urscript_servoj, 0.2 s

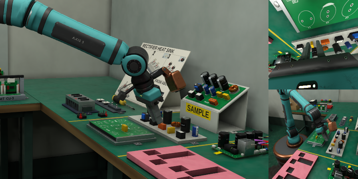R joints 47 3 109 16 46 -36, 566 -475 65, 40 -14 -91, 34 94 0, 21. Camera -610 -1416 442, 73 66 -18, 67 -74 4
servoj([0.8177, 0.0569, 1.8940, 0.2733, 0.8108, -0.6229])
rq_move(207)

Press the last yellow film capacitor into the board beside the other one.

servoj([0.8004, 0.1302, 1.8192, 0.2666, 0.8035, -0.6045])
rq_move(216)
